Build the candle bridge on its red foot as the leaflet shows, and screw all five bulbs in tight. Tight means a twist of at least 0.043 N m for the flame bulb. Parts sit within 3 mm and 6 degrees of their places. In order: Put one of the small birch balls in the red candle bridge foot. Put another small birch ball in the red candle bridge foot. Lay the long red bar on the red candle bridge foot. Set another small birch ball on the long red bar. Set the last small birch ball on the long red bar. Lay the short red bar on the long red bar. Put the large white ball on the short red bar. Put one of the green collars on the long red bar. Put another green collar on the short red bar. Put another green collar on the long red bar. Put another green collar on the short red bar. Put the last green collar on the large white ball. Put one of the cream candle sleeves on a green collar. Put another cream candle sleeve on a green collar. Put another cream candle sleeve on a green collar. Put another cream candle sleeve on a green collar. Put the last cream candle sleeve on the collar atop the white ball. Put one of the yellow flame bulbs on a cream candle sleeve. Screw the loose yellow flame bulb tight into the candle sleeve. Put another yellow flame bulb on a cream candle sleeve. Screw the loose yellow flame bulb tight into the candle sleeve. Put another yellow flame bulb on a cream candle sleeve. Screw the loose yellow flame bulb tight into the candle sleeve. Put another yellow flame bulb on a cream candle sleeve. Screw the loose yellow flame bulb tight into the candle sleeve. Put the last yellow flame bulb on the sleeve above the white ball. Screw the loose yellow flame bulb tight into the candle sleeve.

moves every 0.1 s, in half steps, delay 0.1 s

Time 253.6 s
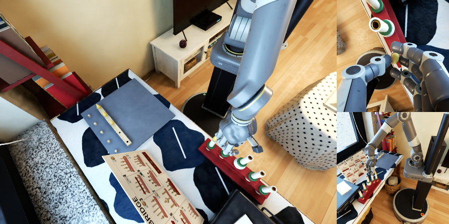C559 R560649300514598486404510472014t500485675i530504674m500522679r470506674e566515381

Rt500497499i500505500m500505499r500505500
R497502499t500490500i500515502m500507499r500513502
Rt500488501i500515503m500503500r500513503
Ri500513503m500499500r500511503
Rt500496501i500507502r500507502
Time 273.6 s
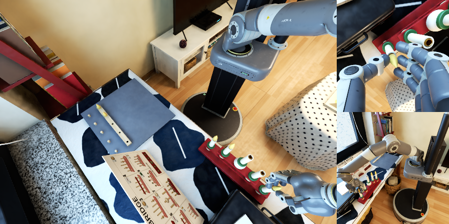C559 R597660262486598514498486599012t500482676i530514677m500518679r470513677e609550341

R498500501501504502500
hold
hold
R499500503501492497500t500504499
R499500503503482497500t500502499m500498499
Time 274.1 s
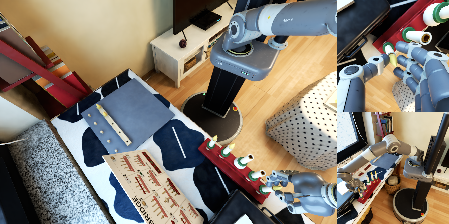C559 R597660262485598514494485599013t500482676i530514677m500518679r470513677e609550341

R500500500508448493500t500499500m500501500r500501500
R500500500512412487500t500498500i500502500m500502500r500502500
R499500503515398484500t500497500i500504500m500503500r500504500
R499500503516398486500t500496500i500504500m500504500r500504500
R503500501516396486500m500503500
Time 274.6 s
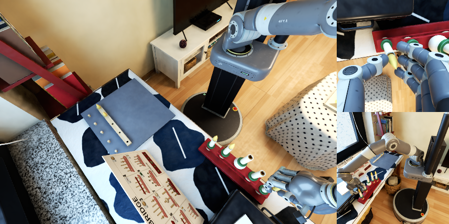C559 R597661262485598514421479558021t500478676i530517677m500522679r470517677e603549340

R503498501515396484500r500502500
R500498500515398484500i500502501r500503501
R498498501515398484500t500499500i500503501m500499499r500503501
R500500500516396486500
R500500500516396486500r500502500
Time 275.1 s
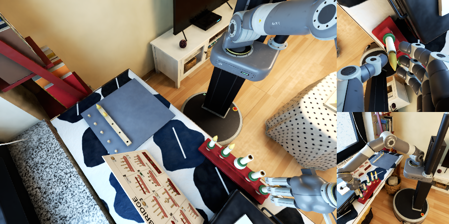C559 R597660262485598514405489471022t500477676i530520677m500522678r470520678e595548339

R501500502515398484500
R498500501515400484500r500501500
R498500501516402486500
R498500501516402486500
R500500500516402486500e469504497
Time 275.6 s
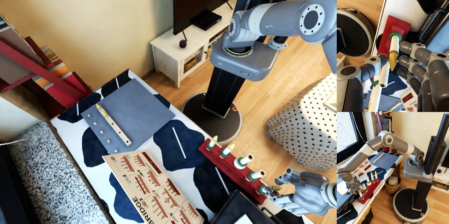C559 R597660262485598514480511403022t500476676i530521678m500522678r470521678e588548338

R498498501514402486500
R498498501513402484500
R500500500516402486500
R500500500516402486500
R499500498516402486500
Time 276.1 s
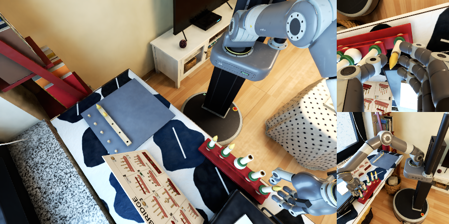C559 R597660262485598514561520424022t500476676i530521678m500522678r470521678e581550337

R498500501516402486500
R500500500514402486500
R500500500514402486500
R500500500516402486500
R500500500516404486500
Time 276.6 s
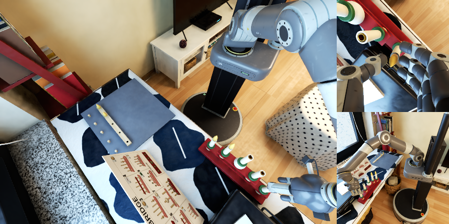C559 R597660262485598515597512519022t500476676i530521678m500522678r470521678e576552336

R500500500514406486500
R500500500514406486500
R500500500514406486500t500502500i500499500m500498500r500499500e468518495
R500500500516404486500t500505500i500496500m500495500r500496500e443534491
R498500501516402486500m500495500e431548487
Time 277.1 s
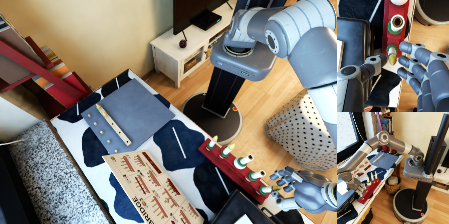C559 R597660262485598515552495585019t500478676i530520678m500520678r470520678e568556335

R499500498512422487500t500505500i500496500m500495500r500496500e445542490
R499500498506458493500t500501500i500496500m500498500r500496500
R500500500501486497500t500499500i500496500m500499499r500496500
R503500501498504501500t500501499i500501500m500498499r500501500
R501500502496532506500t500505499i500501500m500496499r500500499e513490501
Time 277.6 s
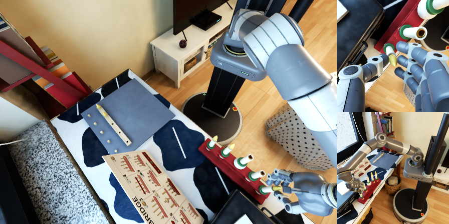C559 R597660262485598514518489598015t500480676i530514678m500519678r470515678e561561334

R500500500491568510500t500507498i500500499m500495499e543468508
R502500499486592514500r500499500e567452514
R501498502484598514500r500499500e560460512
R500498500486596514500
R500498500486594514500
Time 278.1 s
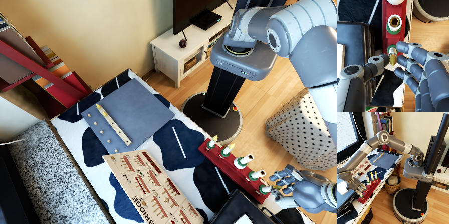C559 R597660262485598515588506546013t500482676i530514677m500518679r470515677e574553336

R500498500484594514500
R500500500484596514500m500495498
R500500500486596514500
R500500500486596514500
R500500500484598514500
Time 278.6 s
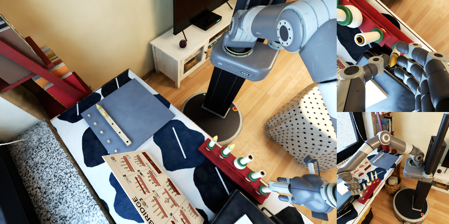C559 R597660262485598514588520456013t500482676i530514677m500518678r470515677e579551337

R500500500485598516500
R500500500487598516500
R500500500486600514500
R500500500484600514500e514494503
R500500500485598516500
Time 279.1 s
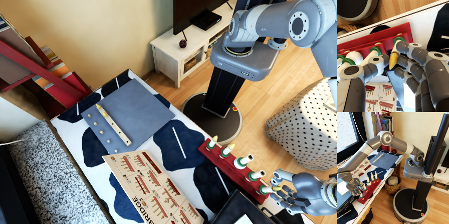C559 R597660262485598515511516402013t500482676i530514677m500518678r470515677e584549338

R500500500485600516500
R500500500484600514500
R500500500484598514500
R497500499484598514500
R497500499484600514500
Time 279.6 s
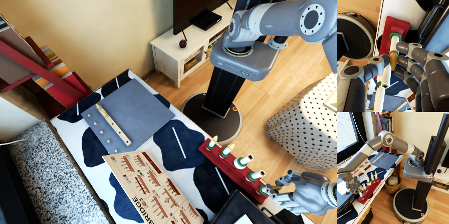C559 R598660262485598514424498435013t500482676i530514677m500518678r470515677e591548339

R497500499484600514500
R497502499485600516500
R497502499485602516500
R497502499485604516500
R497502499485604516500
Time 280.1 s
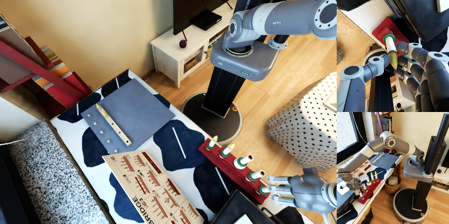C559 R598660262485598514403483518012t500483675i530514677m500518678r470515677e599548340

R498502501485604516500
R496502501485604516500
R496502501485604516500e522506502
R496502501485604516500
R496502501484602514500
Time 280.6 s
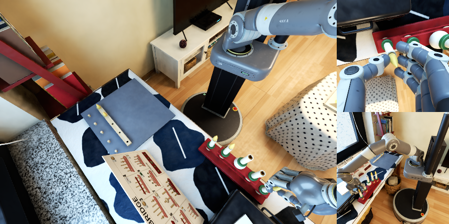C559 R597660261485598514468482593012t500483675i530514677m500519678r470515677e606550341

R499502503489568510500
hold
hold
R499502503502494499500t500504499
R499502503504482499500t500502499m500498499
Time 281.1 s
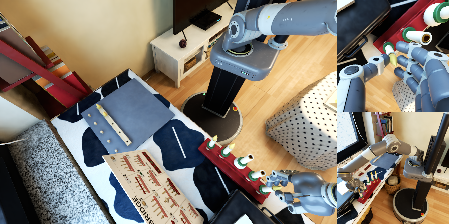C559 R597660261485598514496485599012t500483675i530514677m500518678r470515677e609550341

R499500503508448493500t500499500m500501500r500501500
R499500503514412486500t500498500i500502500m500502500r500502500
R499500503516398486500t500497500i500504500m500503500r500504500
R501500502516396486500t500497500m500503500r500504500
R503500501515396484500
